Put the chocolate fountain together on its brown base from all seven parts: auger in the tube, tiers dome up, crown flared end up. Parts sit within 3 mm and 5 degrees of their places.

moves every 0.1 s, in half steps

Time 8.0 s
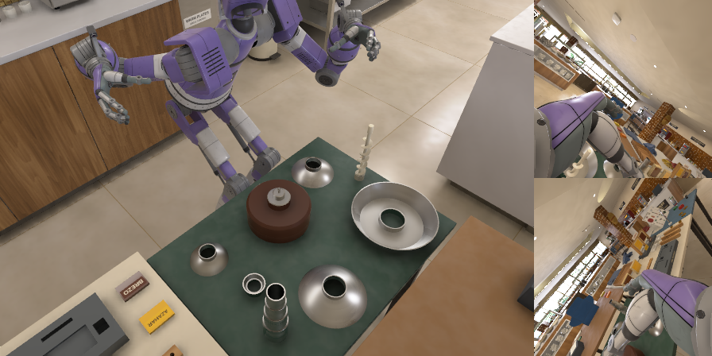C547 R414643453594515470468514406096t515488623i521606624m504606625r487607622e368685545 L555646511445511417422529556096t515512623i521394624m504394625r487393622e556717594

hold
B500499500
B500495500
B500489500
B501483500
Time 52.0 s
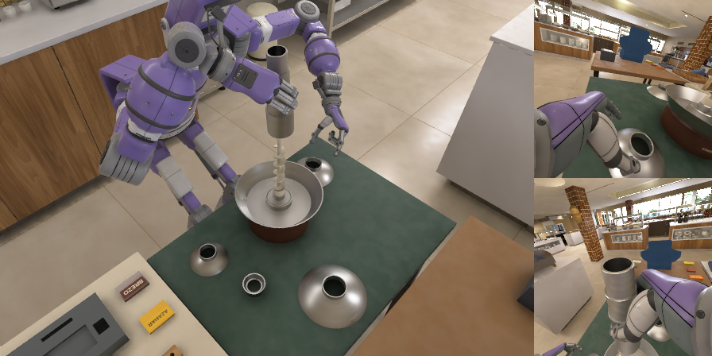C547 R502623429542575551577500436046t515516624i522576625m504579625r488575622e419647403 L541721491452569446425500567053t515500624i515407625m506456574r490460566e529666602

R501522534
R501518511
R500508500
hold
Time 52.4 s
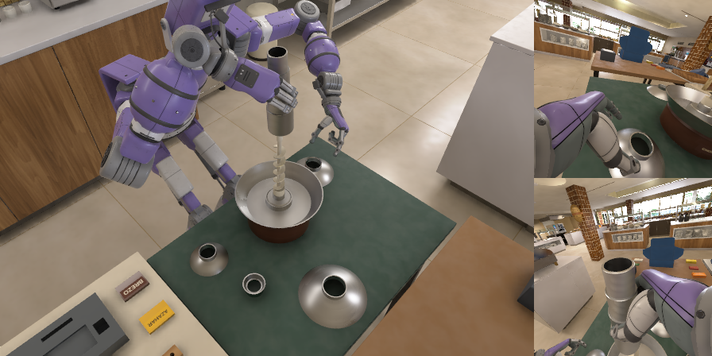C547 R502626433542574552577500436047t515516624i521576625m504579625r488575622e419649403 L541721491452569446425500567053t515500624i515407625m506456574r490460566e529666602

hold
R502502501496500502500
R502508501494500505500
R503518502492500507500
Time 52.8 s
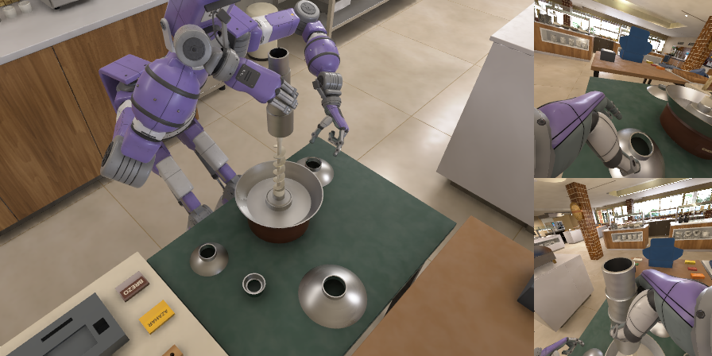C547 R503628433541577550577500436047t515516624i521576625m504579625r488575622e420649403 L541721491452569446425500567053t515500624i515407625m506456574r490460566e529666602

R503530502492500507500
R503546502
R500554500
R498552499
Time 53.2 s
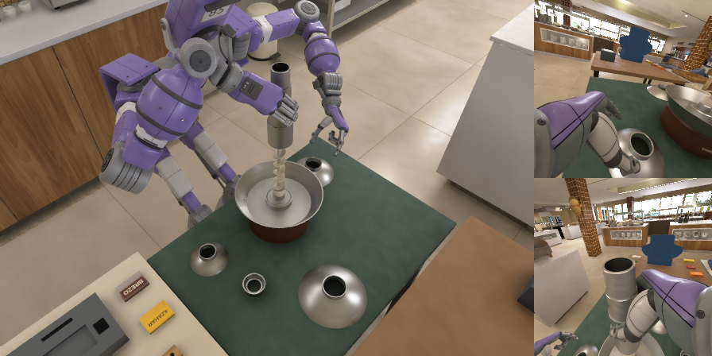C547 R503638434539579547577500436047t515516624i521576625m504579625r488575622e418653402 L541721491452569446425500567053t515500624i515407625m506456574r490460566e529666602

R498538499
R499530502
R500528500
R500536500
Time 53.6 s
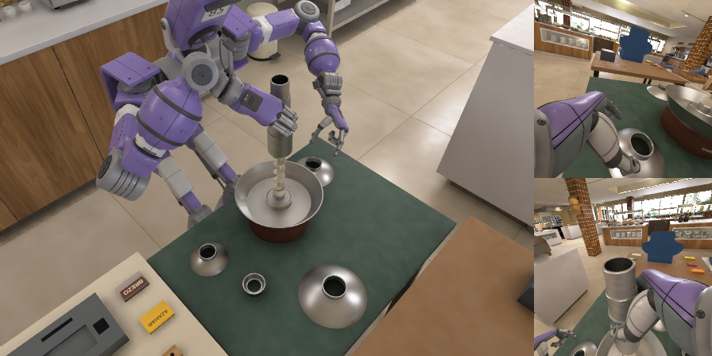C547 R503644433539579547577500436047t515516624i521576625m504579625r488575622e416658401 L541721491452569446425500567053t515500624i515407625m506456574r490460566e529666602

R500546500
R500560500
R498574499e466534499
R500582500
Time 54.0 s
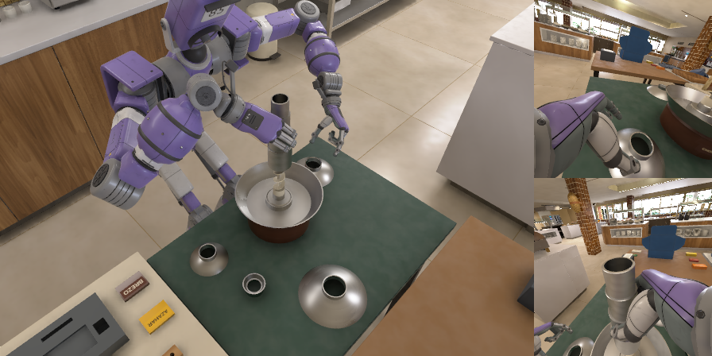C547 R503658433539579547577500436047t515516624i521576625m504579625r488575622e411664401 L541721491452569446425500567053t515500624i515407625m506456574r490460566e529666602

R500584500
R500586500
R500582500
R500576500
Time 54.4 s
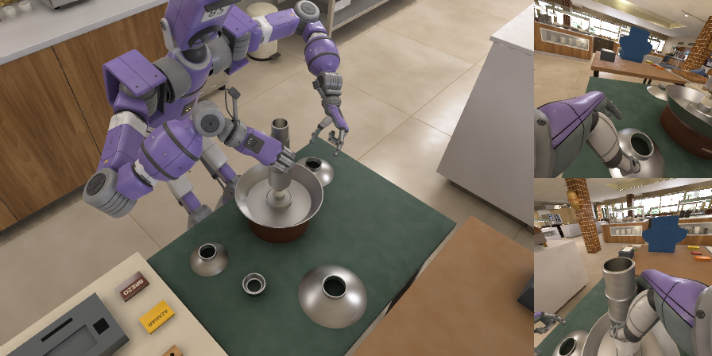C547 R503676434539579548577500437047t515516624i521576625m504579625r488575622e404673401 L541721491452569446425500567053t515500624i515407625m506456574r490460566e529666602

R500568500
R498554499
R498544499
R500534500
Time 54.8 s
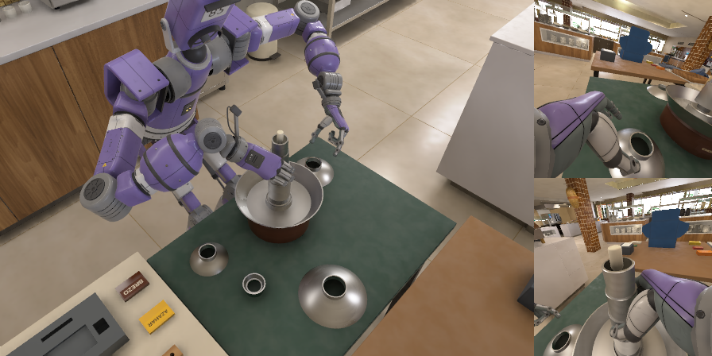C547 R503687434539579548577500437047t515516624i521576625m504579625r488575622e400679403 L541721491452569446425500567053t515500624i515407625m506456574r490460566e529666602

R499526502
R500516500
R500506500t502536489
hold
R500500500
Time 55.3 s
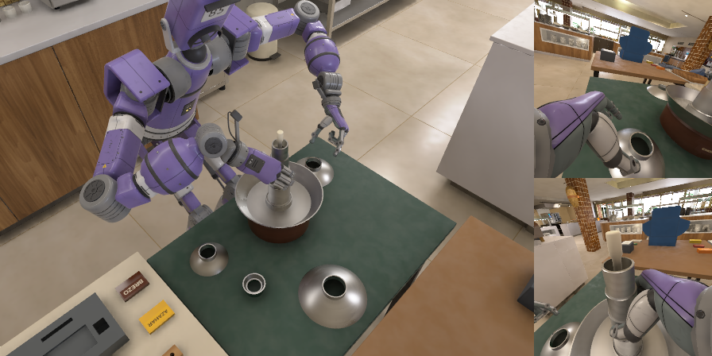C547 R503690434539579548577500437047t515516624i521576625m504579625r488575622e398680403 L541721491452569446425500567053t515500624i515407625m506456574r490460566e529666602

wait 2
Rt500519496i500490498m501494499r500497500
Rt499500500i500499500m500499500r500500501
Rt500499500i500501500m500501500r500501500
Rt500499500i500502500m500502500r500502500
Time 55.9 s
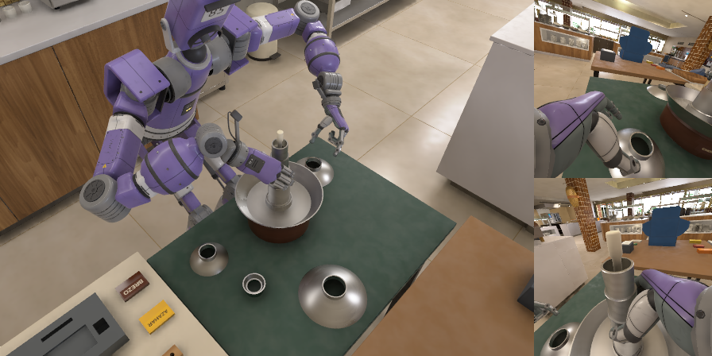C547 R503690434539579547577500436050t515513624i521577625m504580626r487576622e398680403 L541721491452569446425500567053t515500624i515407625m506456574r490460566e529666602

Rt500499500i500502500m500502500r500503499
Rt500499500i500503500m500503500r500503500
Rt500492500i500508500m500508500r500508500
Rt500489500i500513500m500513500r500513500
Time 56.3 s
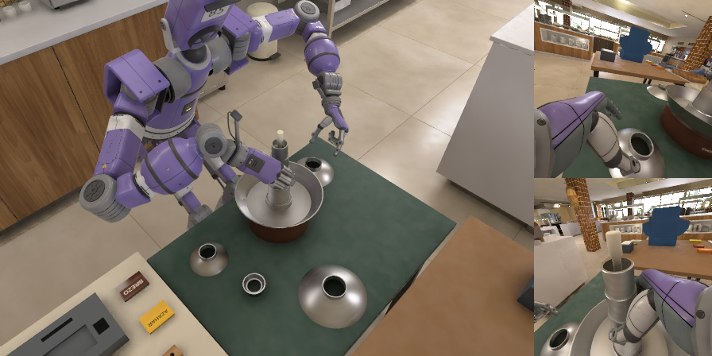C547 R503690434539579548577500437058t515511625i521582625m504584626r487580622e398680403 L541721491452569446425500567053t515500624i515407625m506456574r490460566e529666602

Rt500489500i500511500m500511500r500513500
Rt500494500m500505500
Rt500498500m500499500
hold
hold
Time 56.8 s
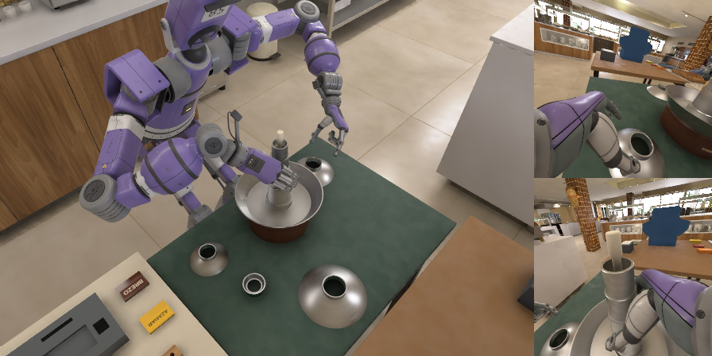C547 R503690434539579548577500437077t515500625i521593625m504593626r487593622e398680403 L541721491452569446425500567053t515500624i515407625m506456574r490460566e529666602

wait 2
R498498499
R495492494
R491482488
R486470479e485476496
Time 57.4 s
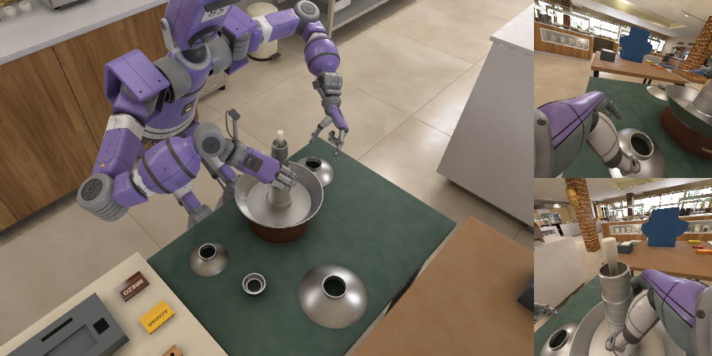C547 R502687432539579548577500437077t515500625i521593625m504593626r487593622e397679403 L541721491452569446425500567053t515500624i515407625m506456574r490460566e529666602

R482460468
R482462445500502500500
R490476421500504500500
R500498402502508497500
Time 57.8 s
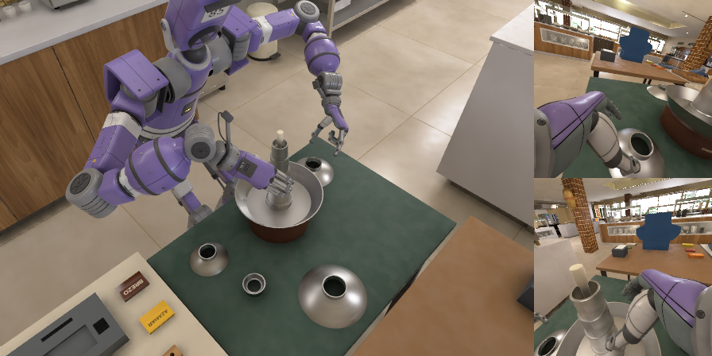C547 R499681419540579547576500435077t515500625i521593625m504593626r487593622e393675403 L541721491452569446425500567053t515500624i515407625m506456574r490460566e529667602

R513524399504514495500
R522542403505520494500
R528552408503522492500
R530556412503522492500
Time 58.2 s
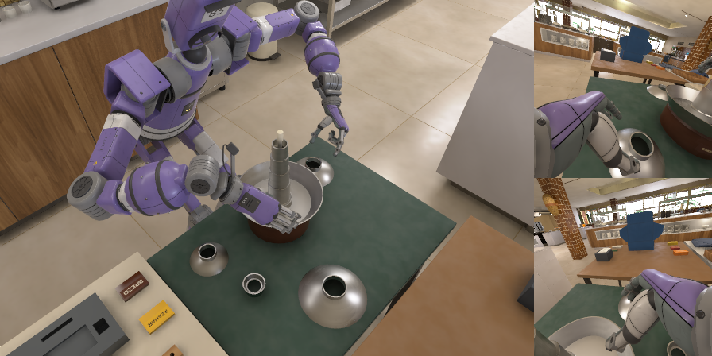C547 R504689399549575544567499426077t515500625i521593625m504593626r487593622e392678403 L541721491452569446425500567053t515500624i515407625m506456574r490460566e529667602

R530558412505524494500e516520502
R530558412505524494500
R529558411503524492500
R530560412505524491500
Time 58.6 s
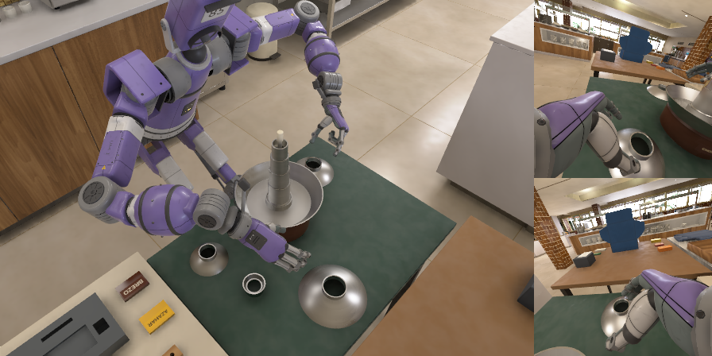C547 R510701381559571538554499416077t515500625i521593625m504593626r487593622e397683404 L541721491452569446425500567053t515500624i515407625m506456574r490460566e529667602

R531560410506524492500
R537562420505522494500
R545564436502516494500
R549562460501512496500
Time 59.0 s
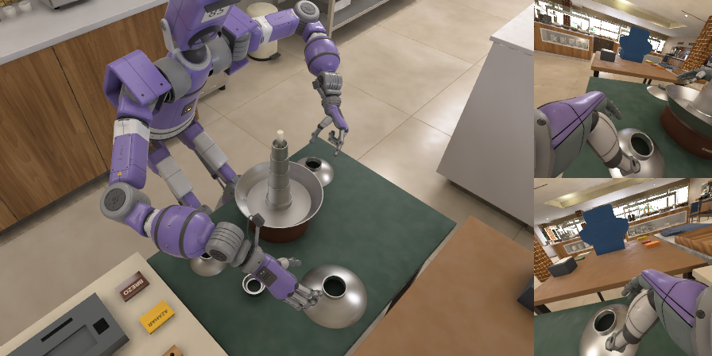C547 R518714365567567532543500410077t515500625i521593625m504593626r487593622e407689406 L541721491452569446425500567053t515500624i515407625m506456574r490460566e529667602

R545550487
R535534504
R522520507
R510508503
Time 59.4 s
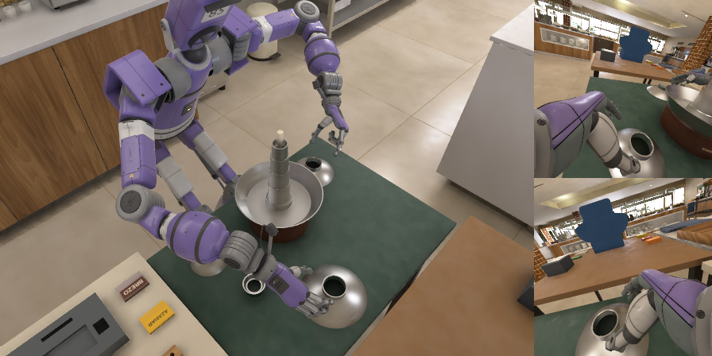C547 R525720365568567531541500409077t515500625i521593625m504593626r487593622e415693408 L541721491452569446425500567053t515500624i515407625m506456574r490460566e529667602

hold
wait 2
R500500500
Rt500497500i498504500m500487497r500493499
Rt500493500i496508500m501464482r500470491
